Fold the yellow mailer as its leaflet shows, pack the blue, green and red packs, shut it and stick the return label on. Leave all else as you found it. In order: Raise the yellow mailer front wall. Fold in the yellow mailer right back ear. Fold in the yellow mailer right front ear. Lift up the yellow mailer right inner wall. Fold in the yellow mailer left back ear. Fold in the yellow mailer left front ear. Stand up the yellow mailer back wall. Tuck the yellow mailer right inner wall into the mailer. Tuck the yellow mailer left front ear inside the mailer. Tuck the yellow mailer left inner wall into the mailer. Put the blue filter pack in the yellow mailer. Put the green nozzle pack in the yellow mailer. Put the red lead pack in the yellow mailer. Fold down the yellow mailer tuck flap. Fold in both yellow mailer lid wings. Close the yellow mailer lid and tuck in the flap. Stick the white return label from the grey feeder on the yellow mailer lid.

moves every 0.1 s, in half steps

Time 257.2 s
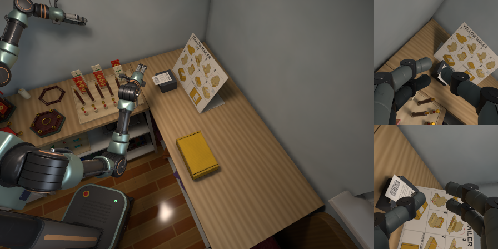C560 R448701444511536593527409532024t500479646i512519647m488520647e428714319 L373661489576550542565448445011t500515646i512487647m488487647e311656391

R498510498e499512504 L497510495e500506502
R497524496e499526504 L499526494e500522502
R500538498e498538502 L499538496e500532500
R500546498e498540500 L500546498e500538500
R500548498e498542500 L499548496e500540500
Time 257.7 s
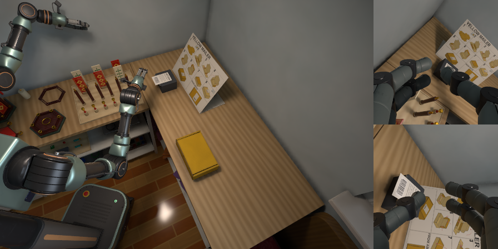C560 R448709444511536593527409532024t500479646i512519647m488520646e428721318 L373670489576550542565448445011t500515646i512487647m488487647e311664390

R500542498e498540502 L499544494e500538500
R500536498e499540504 L497536495e500534502
R499538496e499540504 L497538496e500534502
R500538498e499540504 L497536496e500532502
R498538498e499540504 L499538496e500534502
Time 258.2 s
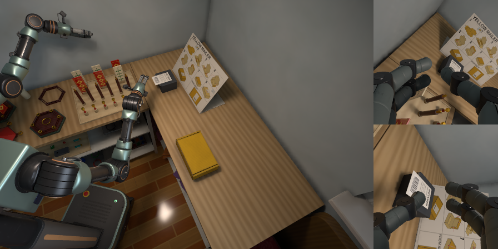C560 R448721444511536593527409532024t500479646i512519647m488520646e428732318 L373682489576550542565448445011t500515646i512487647m488487647e310676390

R498538498e499540504 L499540496e500536502
R500534498e499538504 L499536496e500532502
R500536498e501538504 L499536496e500532502
R500536498e501538504 L499534496e500532502
R500532498e499538506 L499532496e500532502
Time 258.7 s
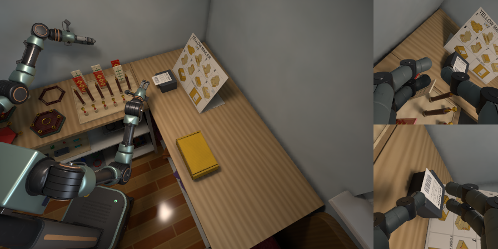C560 R448731444511536593527409532024t500479646i512519647m488520646e428744318 L373692489576550542565448445011t500515646i512487647m488487647e311687390

R500522498e502534508 L497524496e500526502
R500510498e501520506 L497512495
hold
R497498496
L499500496
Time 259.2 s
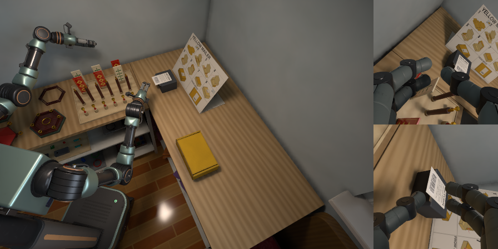C560 R448735444511536593527409532024t500479646i512519647m488520647e428748319 L373696489576550542565448445011t500515646i512487647m488487647e310691391

hold
R500500500
R512506508500510500500
R526514519500524500500
R531522532504536497500
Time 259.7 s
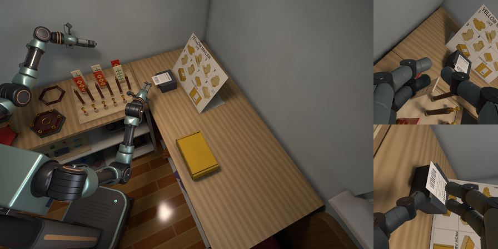C560 R450736445516536592528409530024t500479646i512519647m488520647e425748321 L373696489576550542565448445011t500515646i512487647m488487647e311691391

R528524539505542493500
R510516541506540491500
R492506540509534486500
R477498535509522486500
R469492529508512488500
